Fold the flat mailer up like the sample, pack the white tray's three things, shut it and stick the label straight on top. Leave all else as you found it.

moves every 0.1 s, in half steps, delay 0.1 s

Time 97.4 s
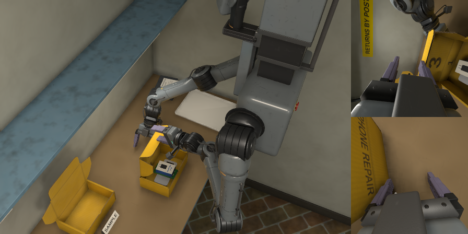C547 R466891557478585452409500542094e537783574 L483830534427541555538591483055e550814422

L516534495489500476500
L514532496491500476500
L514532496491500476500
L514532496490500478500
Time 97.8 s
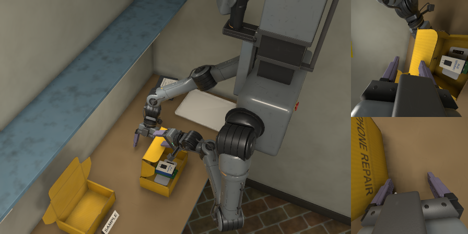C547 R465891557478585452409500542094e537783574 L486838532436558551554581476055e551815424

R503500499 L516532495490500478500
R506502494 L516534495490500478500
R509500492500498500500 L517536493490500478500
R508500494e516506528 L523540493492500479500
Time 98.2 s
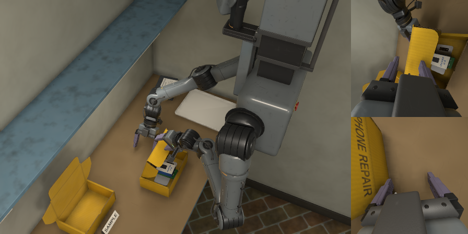C547 R466891556478585452409500542094e538784576 L489844531447571546566569471055e552815426

R507498492500498500500e515504526 L528544490492500479500
R506500494e508504515 L529548488490500478500
Re503502505 L529550488490500478500
L529562488487500473500
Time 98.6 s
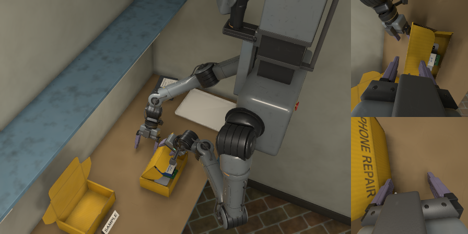C547 R467891555478585452409500541094e540785581 L495854528460583540577554466055e557815428

L527574487486500471500
L522570490489500474500
L518562491491500481500
L510548495492500485500
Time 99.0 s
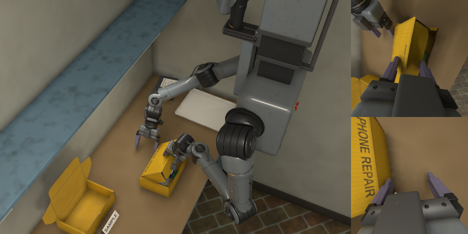C547 R467891555478585451409500541094e540785581 L500868526478592533586534462056e566815436

L506532495492500485500
L508524496493500483500
L508524496493500483500
L508524496491500481500
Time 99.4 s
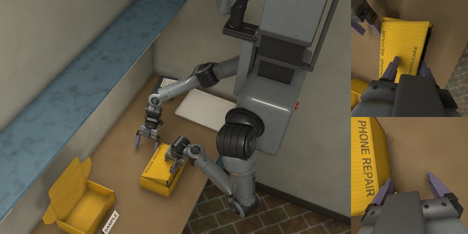C547 R467891555478585451409500541094e540785581 L502874525487595528589524461056e568815441

L508524496490500478500
L508524496489500476500
L512522495489500476500
L509518497494500486500
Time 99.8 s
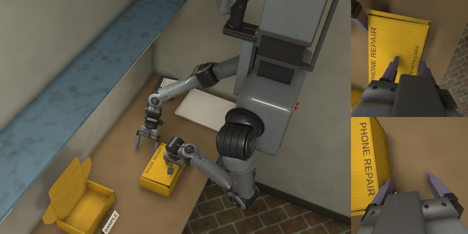C547 R467891554478585451409500541094e541785581 L504879524502598522591507460056e567815450

L505516497
L505516497
L505512497
L505488497
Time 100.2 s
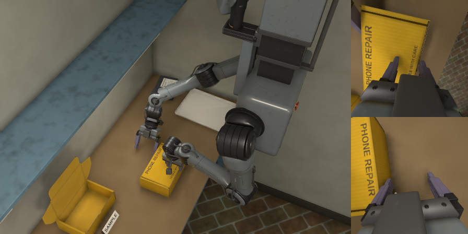C547 R467891554478585451409500541094e541785581 L504881524506598520592502460055e567815452

R502500501 L505466497
L500466500
hold
L500498500
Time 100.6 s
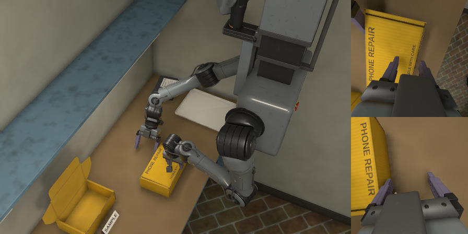C547 R467891555478585452409500541094e541785581 L505876524508598519591501460055e567815451

hold
R499500502 L497498497498500499460
R497496510 L479486485496500501460
R499490525500502500500 L460476473492500504460
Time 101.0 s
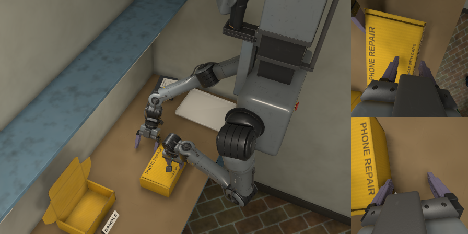C547 R467891555478585451409500541094e541785581 L505875523508598518591500460055e566815451

R515472559 L448478465492500506500
R536454593498504499460 L449490463491502503471
R548452607489518496460 L450494465491502503500
R546458594479536493460 L447496462490500505500
